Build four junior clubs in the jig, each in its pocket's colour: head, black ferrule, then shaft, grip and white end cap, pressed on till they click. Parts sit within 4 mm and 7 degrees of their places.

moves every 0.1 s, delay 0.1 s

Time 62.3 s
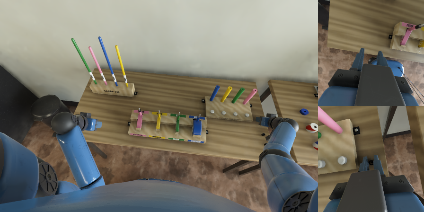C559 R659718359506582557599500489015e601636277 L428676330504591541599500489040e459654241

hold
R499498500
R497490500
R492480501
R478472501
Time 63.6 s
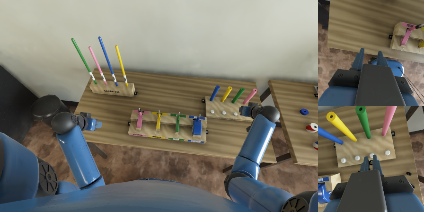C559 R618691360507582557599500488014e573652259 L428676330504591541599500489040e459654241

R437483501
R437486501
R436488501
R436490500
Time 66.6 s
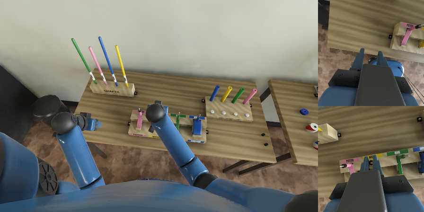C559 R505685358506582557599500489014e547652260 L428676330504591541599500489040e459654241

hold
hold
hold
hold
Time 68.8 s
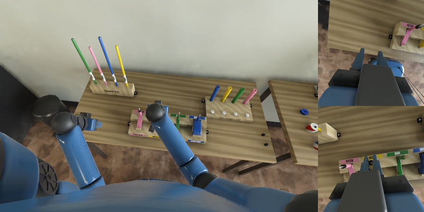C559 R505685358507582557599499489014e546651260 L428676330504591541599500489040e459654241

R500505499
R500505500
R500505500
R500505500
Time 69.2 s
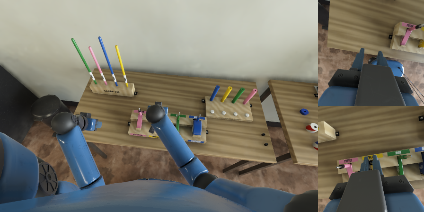C559 R505688358507582557599499489014e547652259 L428676330504591541599500489040e459654241

R500505499
R500505499
R500506500
R500506500
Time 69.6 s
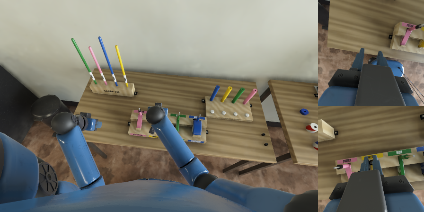C559 R505690358507582557599499489014e547652259 L428676330504591541599500489040e459654240

R500504500500500501500
hold
hold
hold
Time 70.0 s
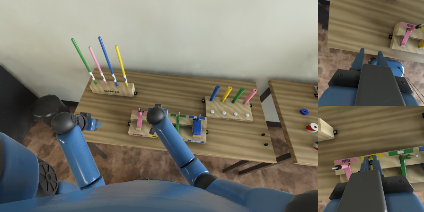C559 R505692358506582557599500489014e547652259 L428676330504591541599500489040e459654240

R500500499500500500518
hold
hold
hold
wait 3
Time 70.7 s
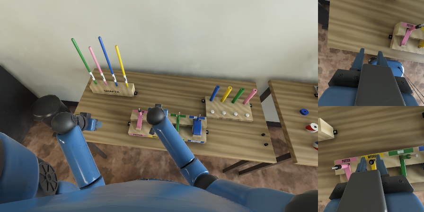C559 R505692358506582557599500489032e547652259 L428676330504591541599500489040e459654241

hold
R501491500
R501475499499500500500
R504463498497500500500
R509459496496500500500
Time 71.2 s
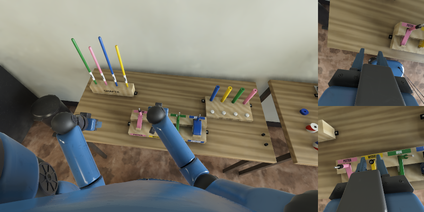C559 R506687357506582556599500489032e547652259 L428676330504591541599500489040e459654240

R518465495496500500500
R529476495497500500500
R542489496496500500500
R555499496495500501500
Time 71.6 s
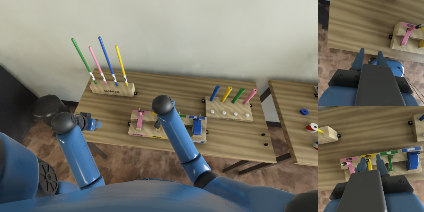C559 R514673356505585552599500490032e548652261 L428676330504591541599500489040e459654240

R563506497494500501500
R565510498494500500500
R565512498494500500500
R564513497494500500500
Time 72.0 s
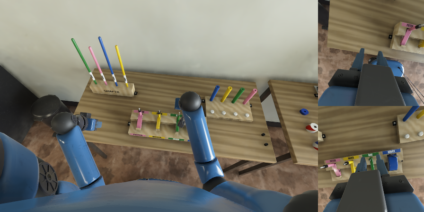C559 R539675354504589544600500490032e556653257 L428676330504591541599500489040e459654241

R564514496494501500500
R564515496495501500500
R564515495495500500500
R564515494496500500500
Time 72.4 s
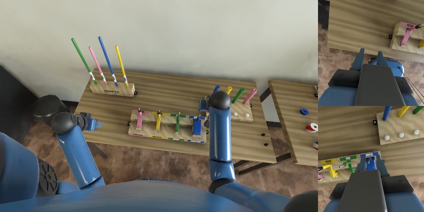C559 R568681353503593537599501490032e562653257 L428676330504591541599500489040e459654241

R564515493496500499500
R563516492496501499500
R563516491497501500500
R563516490498500500500
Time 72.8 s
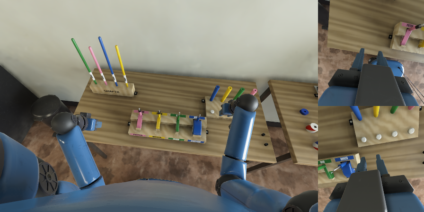C559 R596688350503595531599500490032e568652259 L428676330504591541599500489040e459654241

R562517489498500499500
R562518487498501499500
R561518485
R561519484499500499500
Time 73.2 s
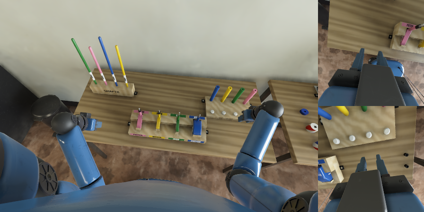C559 R623695345502596528599501490032e577650263 L428676330504591541599500489040e459654241

R559520483498500499500
R556520482
R544519484
R528515488
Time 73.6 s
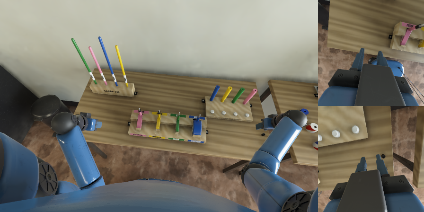C559 R649704337502597526599500490032e590646267 L428676330504591541599500489040e459654241

R514509494
R505503498
hold
hold
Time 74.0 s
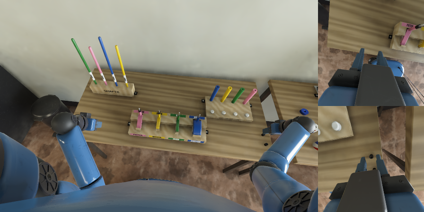C559 R657709334503597526599500490032e594643268 L428676330504591541599500489040e459654241

hold
hold
R500510502
R500521503
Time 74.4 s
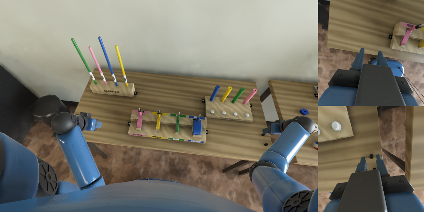C559 R657709334503597526599500489032e594644268 L428676330504591541599500489040e459654241

R499523502
R500520501
R500512500500501500500
hold
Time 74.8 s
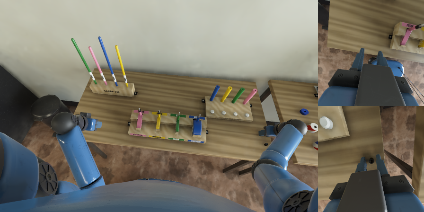C559 R657719335503597526599500489032e596642269 L428676330504591541599500489040e459654240

hold
hold
hold
R500500500500500500468
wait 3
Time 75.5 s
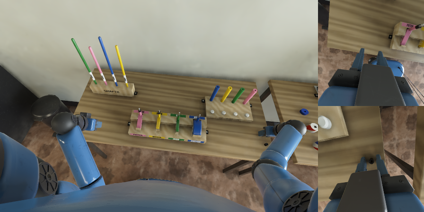C559 R657719335503597526599500489032e596642270 L428676330504591541599500489040e459654240

hold
hold
hold
hold
R498497500
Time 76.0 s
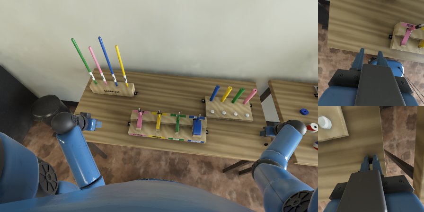C559 R657719335503597526599500489014e596642270 L428676330504591541599500489040e459654241

R496491501
R485485503
R469480505500499500500
R455477507
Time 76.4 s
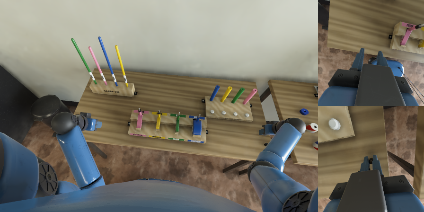C559 R652714336503597526599500489014e593644268 L428676330504591541599500489040e458654240

R446474509
R442472510
R441472511
R441473511
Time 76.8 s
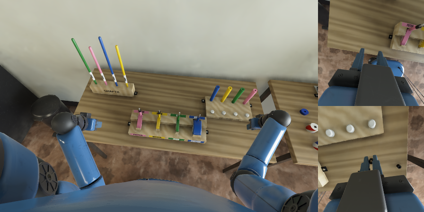C559 R629703340504597526599499489014e579650262 L428676330504591541599500489040e459654241

R440474511500499501500
R440475511
R439476511
R438478511
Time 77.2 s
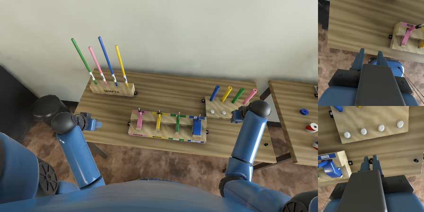C559 R603691344503597526599499490014e570653258 L428676330504591541599500489040e459654241

R437480511
R437482511
R436484510500500501500
R435487510
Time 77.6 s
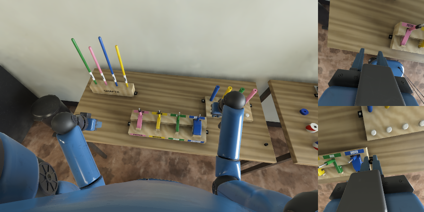C559 R576683349503597526599499490014e564653258 L428676330504591541599500489040e459654241

R435491509
R435497508
R436502508
R445506506500501501500
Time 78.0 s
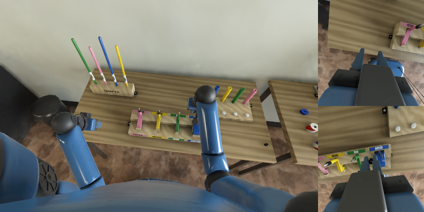C559 R547680352503597526599499490014e558652262 L428676330504591541599500489040e459654241

R461508503
R478508501
R491505501
hold
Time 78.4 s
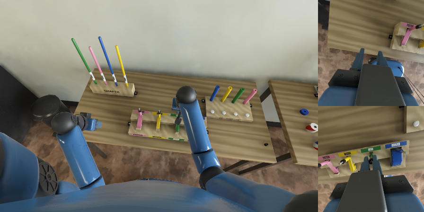C559 R533684353503597525599500489014e553651265 L428676330504591541599500489040e459654240

R500500500
hold
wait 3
R500501500
R500503500
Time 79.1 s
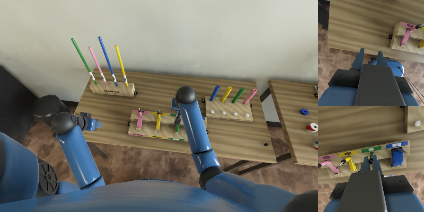C559 R533684353503597526599500489014e553651265 L428676330504591541599500489040e459654241

R500504500
R501505500
R501505500
R500505500
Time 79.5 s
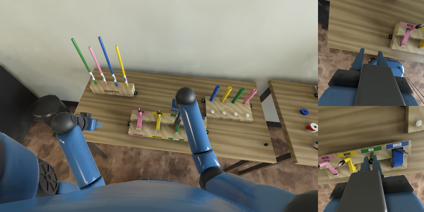C559 R533686353503597526599500489014e553651265 L428676330504591541599500489040e459654241

R500505499
R500506499
R500506500
R500505500
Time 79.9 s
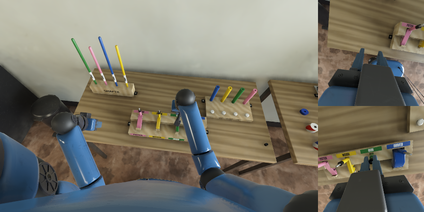C559 R533688353503597526599500489014e553651264 L428676330504591541599500489040e459654241

R500505499
R500506499
R500506500
R500505500
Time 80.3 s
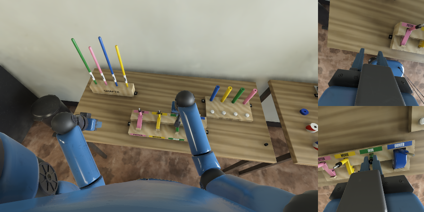C559 R533691353503597526599500489014e553651263 L428676330504591541599500489040e459654241

R500505500
R500505500
R500504500
hold
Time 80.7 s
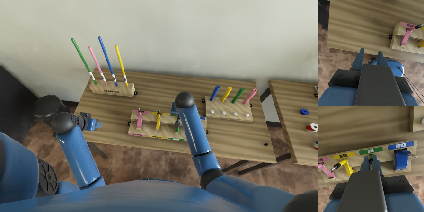C559 R533693353503597526599500489014e554652263 L428676330504591541599500489040e459654240

hold
hold
R500499499500500500519
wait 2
R500500500
hold
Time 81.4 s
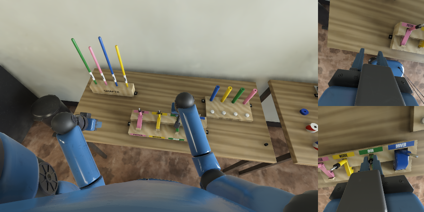C559 R533693353503597526599500489022e554652263 L428676330504591541599500489040e459654241

hold
R500492500
R500478500501499500500
R502469497502499499500
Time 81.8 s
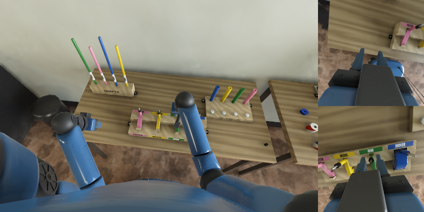C559 R533691353503597526599500489033e553652263 L428676330504591541599500489040e459654240

R506468493503500499500
R513475489503500500500
R523484485503500500500
R535494481503499499500
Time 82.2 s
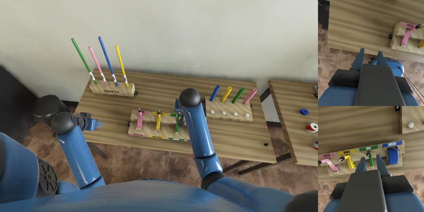C559 R537679350503595530599500490033e555652261 L428676330504591541599500489040e459654241

R546501479504499499500
R554505478505499500500
R557507479505499500500
R558509481504500499500
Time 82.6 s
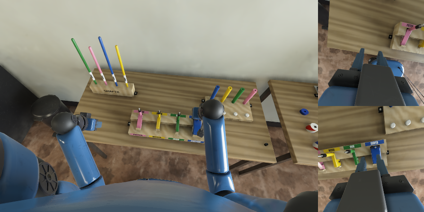C559 R558679341502593536600501491033e560655248 L428676330504591541599500489040e459654241

R558510484503500499500
R558510485502500499500
R558510486502500499500
R559511486
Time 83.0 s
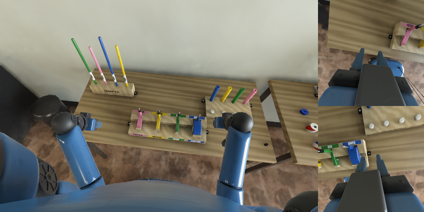C559 R583683333503591540600501492033e560655237 L428676330504591541599500489040e459654241

R560513486499500499500
R560514487497501499500
R559514488496501500500
R559515489496501500500
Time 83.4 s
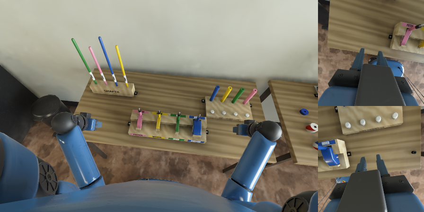C559 R609689328503592539600500492033e561655241 L428676330504591541599500489040e459654241

R559517490495501500500
R559519490495501500500
R558521490494501500500
R555523491494501500500
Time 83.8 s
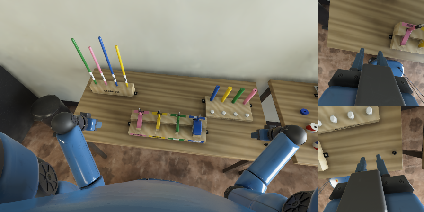C559 R635697323502594533600501491033e572654250 L428676330504591541599500489040e459654241

R552524493495501500500
R541522495496501499500
R525518498497501499500
R512512500
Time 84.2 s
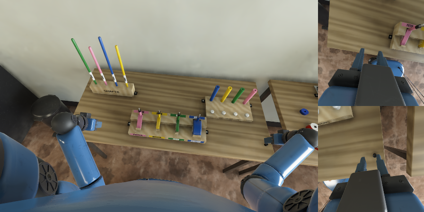C559 R654707320502596527599500489033e586649258 L428676330504591541599500489040e458654240

R504504500
hold
hold
hold
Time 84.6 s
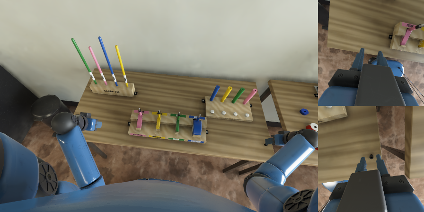C559 R656709320503597526599500489033e589648259 L428676330504591541599500489040e459654241

hold
R500510502
R500520502
R500523501
R500520501
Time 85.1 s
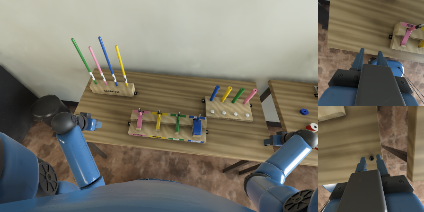C559 R656713320503597526599500489033e589648260 L428676330504591541599500489040e459654241

R500512500
hold
hold
hold
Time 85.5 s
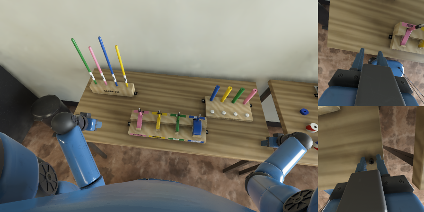C559 R656719320503597526599500489033e590648260 L428676330504591541599500489040e459654241

hold
R500500500500500500468
hold
hold
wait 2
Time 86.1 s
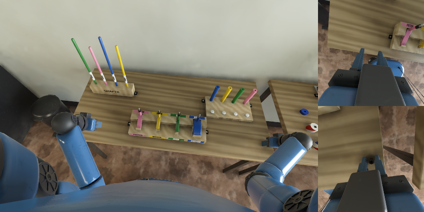C559 R656719320503597526599500489017e590648260 L428676330504591541599500489040e459654241

hold
R499497501
R496492502
R487487504
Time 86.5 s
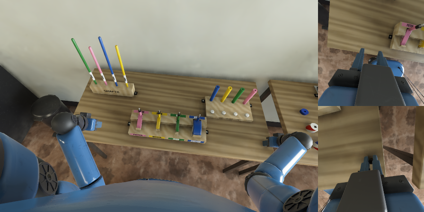C559 R656718321503597526599500489014e590648260 L428676330504591541599500489040e459654241

R475484508
R462481511
R452478514
R447477515
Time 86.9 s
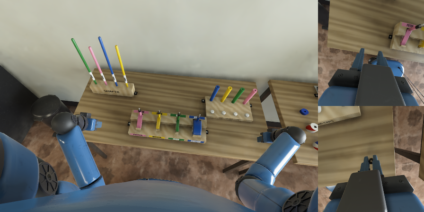C559 R643711324503597526599499489014e582650258 L428676330504591541599500489040e459654241

R446476515
R446476515
R446476514
R447476514
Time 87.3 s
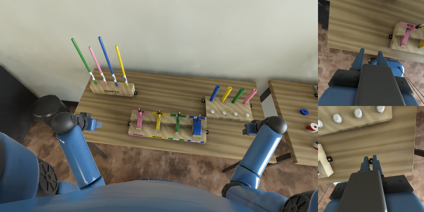C559 R619700331504597526599499489014e571653253 L428676330504591541599500489040e459654241

R446476514
R445477515
R445478516
R445481517
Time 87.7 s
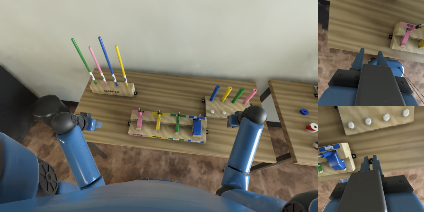C559 R596690337504597526599499489014e565654250 L428676330504591541599500489040e459654241

R445484519
R445487520
R447492522
R455497520
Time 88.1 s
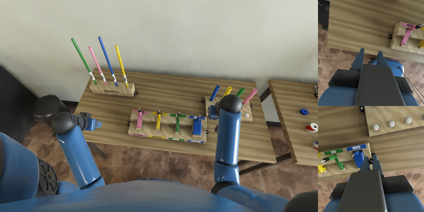C559 R572683345504597526599499489014e563654254 L428676330504591541599500489040e459654241

R468501514
R482503508
R494503504
hold
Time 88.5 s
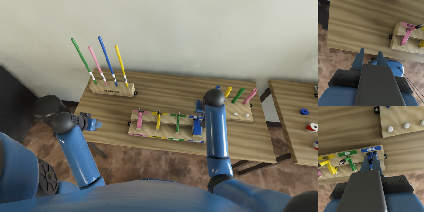C559 R560684350503597526599500489014e560653259 L428676330504591541599500489040e459654240

hold
hold
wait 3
R500501500
R500502500
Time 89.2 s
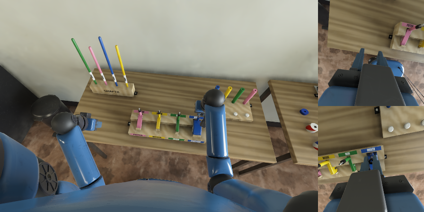C559 R560684350503597526599500489014e560653259 L428676330504591541599500489040e459654241

R500503500
R500505500
R500506500
R500505500
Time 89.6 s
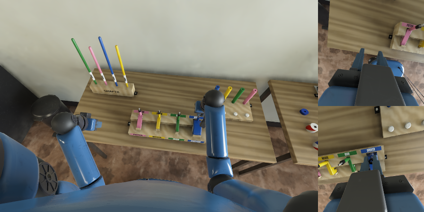C559 R560686350503597526599500489014e560653259 L428676330504591541599500489040e459654241

R500505500
R500505500
R500505500
R500505500
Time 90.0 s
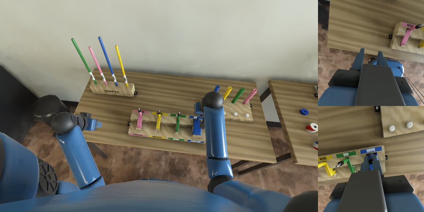C559 R560688350503597526599500489014e560653258 L428676330504591541599500489040e459654241

R500506500
R500506499
R500505499
R500505500
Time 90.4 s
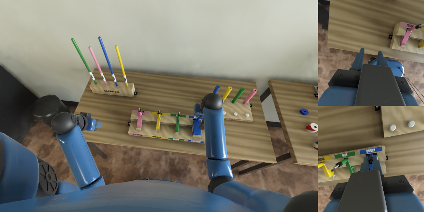C559 R560691350503597526599500489014e560653258 L428676330504591541599500489040e459654241

R500505500
R500505500
R500504499
R500502499
